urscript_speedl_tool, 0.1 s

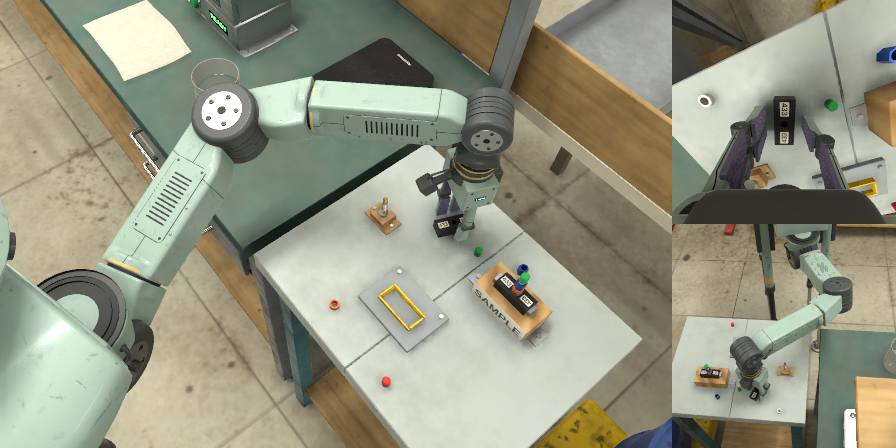R 212 856 543, 0 100 0, 27 0 -96, 46. Base. Camera 884, 1 85 53, 100 -1 0

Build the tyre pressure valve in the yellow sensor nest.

speedl(in_tool([0.000, 0.000, 0.000, 0.00, 0.00, 0.00]), a=5)
rq_move(242)
set_base([0.000, 0.000, 0.00])
